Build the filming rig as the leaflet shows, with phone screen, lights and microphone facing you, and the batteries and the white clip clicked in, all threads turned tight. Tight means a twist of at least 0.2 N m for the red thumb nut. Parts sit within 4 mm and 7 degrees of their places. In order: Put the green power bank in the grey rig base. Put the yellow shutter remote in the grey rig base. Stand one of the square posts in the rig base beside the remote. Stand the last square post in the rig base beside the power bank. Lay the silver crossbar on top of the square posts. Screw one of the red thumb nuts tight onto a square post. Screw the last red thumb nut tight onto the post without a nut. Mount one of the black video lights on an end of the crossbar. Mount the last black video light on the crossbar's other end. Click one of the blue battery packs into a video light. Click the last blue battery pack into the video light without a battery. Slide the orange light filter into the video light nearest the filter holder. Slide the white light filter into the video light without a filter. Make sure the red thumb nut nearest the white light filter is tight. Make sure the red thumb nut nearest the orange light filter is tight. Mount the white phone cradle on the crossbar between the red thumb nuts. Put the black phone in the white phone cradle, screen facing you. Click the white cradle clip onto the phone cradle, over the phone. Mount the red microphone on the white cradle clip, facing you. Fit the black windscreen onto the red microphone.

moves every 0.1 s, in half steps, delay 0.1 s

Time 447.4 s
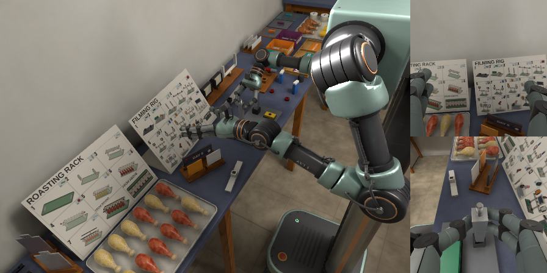C544 R523705512453562437419497558013t500486644i512516646m488516646e616658505 L482651429419518556559511580126t500575645i512426647m488426647e592650348

R500498500
hold
R504502501
R506506499500502500500
R506508499
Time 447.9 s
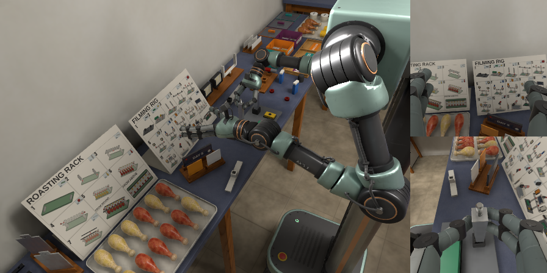C544 R523706513453562437419497558013t500486644i512516646m488516646e616658505 L482651429419518556559511580126t500575645i512426647m488426647e592650348

R501508498
R501508498
R500508500
R501508498
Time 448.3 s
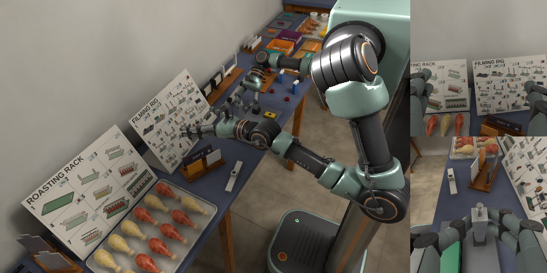C544 R523708513452562438419497559013t500486644i512516646m488516646e616658505 L482651429419518556559511580126t500575645i512426647m488426647e592650348

R501508498t500530482i500472486m500471485
R503508500
R503508500
R501508498
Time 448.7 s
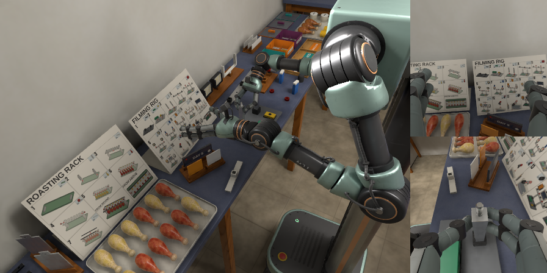C544 R523710513452562437419497559013t500486644i512516646m488516646e616658505 L482651429419518556559511580126t500575645i512426647m488426647e592650348

R501510498
R503508500
R503508500
R501508498
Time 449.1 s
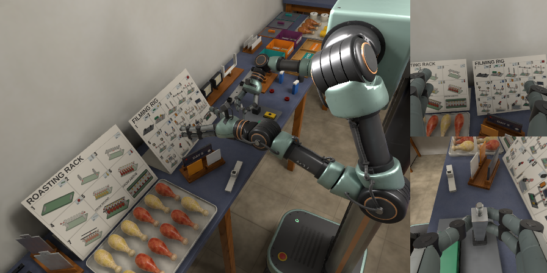C544 R523712513452562438419497559013t500486644i512516646m488516646e615658505 L482651429419518556559511580126t500575645i512426647m488426647e592650348

R501508498
R503508500
R503506500
R501502498
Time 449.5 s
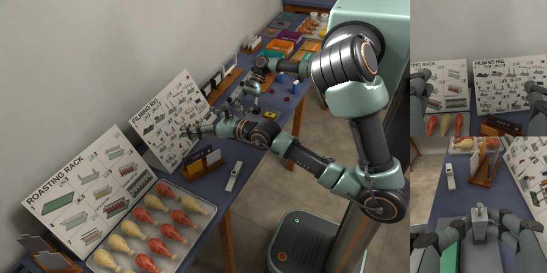C544 R523715513452562438419497559013t500486644i512516646m488516646e614658505 L482651429419518556559511580126t500575645i512426647m488426647e592650348

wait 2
Rt500523488i500478490m500478490
Rt500508497i500492498m500492498
Rt500499500i500501500m500501500
Rt500498500i500502500m500502500
Rt500498500i500503500m500503500
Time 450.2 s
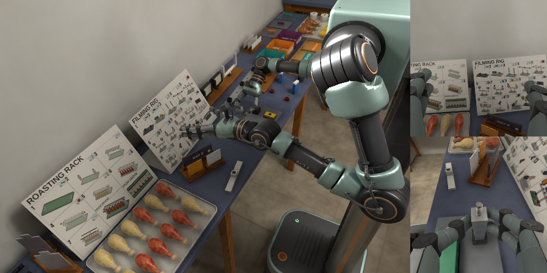C544 R523715513452562438419497559018t500483644i512518646m488518646e614658505 L482651429419518556559511580126t500575645i512426647m488426647e592650348

Rt500497500i500503500m500503500
hold
Rt500497500
Rt500497501i500501500m500501500
Rt500497501i500501500m500501500
Rm500501500
Rt500498500m500501500
